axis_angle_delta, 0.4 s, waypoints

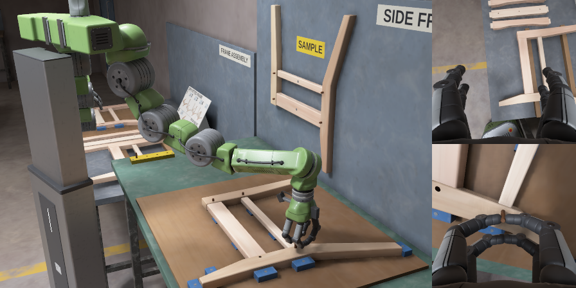R 278 -724 883, 0 0 -100, 100 3 0, 2, tips 18 -10 131, 18 9 130, -18 5 129, -18 -5 129. L 329 689 1003, 22 43 -88, 89 -46 0, 126, tips 18 74 147, 18 -74 147, -18 -74 147, -18 74 147. Base. Camera -664 -1455 1646, 61 71 -36, 75 -66 -3

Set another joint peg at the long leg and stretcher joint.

right rotation: 0.67 0.72 0.19 0.1; gripper: 0.6; thumb: 0.0 -0.3 0.0; index: 0.0 0.2 0.0; middle: 0.0 0.1 0.0; ring: 0.0 -0.1 0.0
left position: 0.0 0.0 0.0; rotation: 0.97 0.23 -0.01 0.3
base: 0.0 0.1 0.0
